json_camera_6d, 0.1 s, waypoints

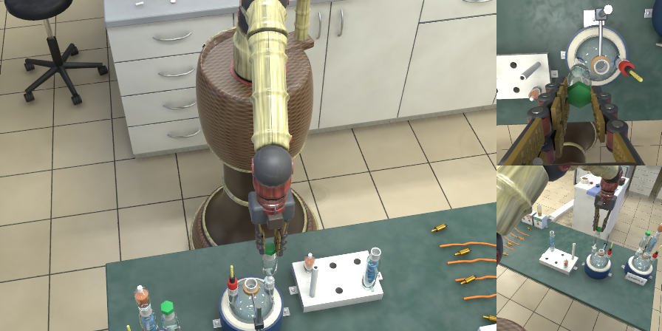R 51 183 1486, 1 66 76, -98 15 -11, 26. Camera 1568, -1 -66 -75
{"arm": {"position": [0.051, 0.183, 1.486], "rotation": [0.185, 0.741, -0.646, -0.983, 0.146, -0.114], "gripper": 0.026}}

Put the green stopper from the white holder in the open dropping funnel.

{"arm": {"position": [0.051, 0.183, 1.488], "rotation": [0.195, 0.736, -0.648, -0.981, 0.153, -0.121], "gripper": 0.039}}
